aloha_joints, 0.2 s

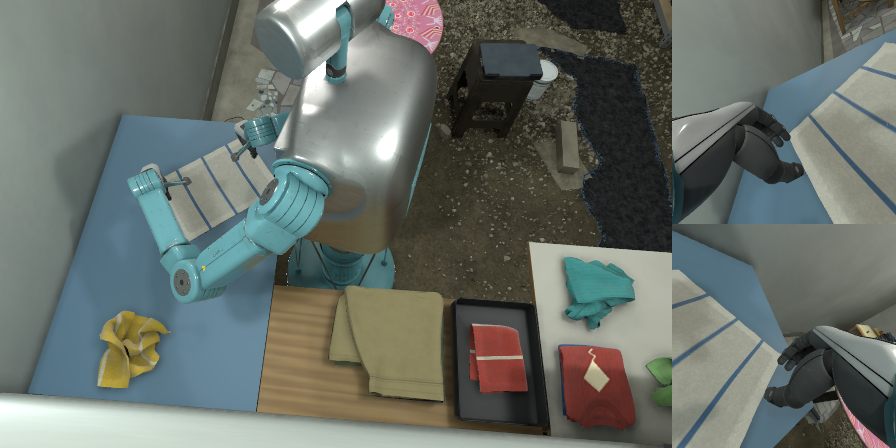R joints 13 6 -55 114 -29 -114 82, 339 -77 112, 0 0 -100, 77 -64 -1, 40, tips 15 19 124, 21 75 126, 4 74 125. L joints 41 32 -52 90 45 -55 3, 515 135 112, 0 0 -100, -77 63 0, 40, tips 15 -19 125, 21 -74 126, 4 -74 126. Torso joints 380. Base. Camera -126 541 1213, 11 -39 -92, -95 -32 2
[0.718, 0.563, -0.904, 1.573, 0.792, -0.964, 0.052, 0.42, 0.015, -0.019, 0.125, 0.021, -0.074, 0.126, 0.004, -0.074, 0.126, 0.227, 0.107, -0.962, 1.985, -0.499, -1.984, 1.438, 0.42, 0.015, 0.019, 0.124, 0.021, 0.075, 0.126, 0.004, 0.074, 0.125, 0.380, 0.000, 0.000, 0.000]

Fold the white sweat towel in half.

[0.715, 0.561, -0.905, 1.566, 0.791, -0.958, 0.048, 0.42, 0.015, -0.018, 0.125, 0.021, -0.076, 0.126, 0.004, -0.076, 0.125, 0.225, 0.107, -0.962, 1.977, -0.499, -1.976, 1.442, 0.44, 0.015, 0.016, 0.124, 0.021, 0.078, 0.126, 0.004, 0.077, 0.125, 0.380, 0.000, 0.000, 0.000]
